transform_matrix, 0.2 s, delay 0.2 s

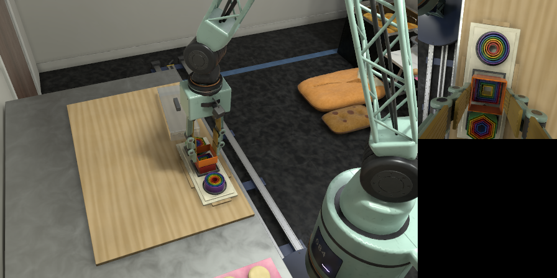R 391 -338 98, 0 0 -100, 100 0 0, 59. Base. Camera 683 443 925, -27 -68 -68, -93 35 1
matrix: -0.002 1.000 0.001 0.391 1.000 0.002 -0.002 -0.338 -0.002 0.001 -1.000 0.098; gripper: 0.059
base: 0.000 0.000 0.000

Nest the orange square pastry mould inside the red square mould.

matrix: -0.003 1.000 0.001 0.392 1.000 0.003 -0.003 -0.337 -0.003 0.001 -1.000 0.089; gripper: 0.049
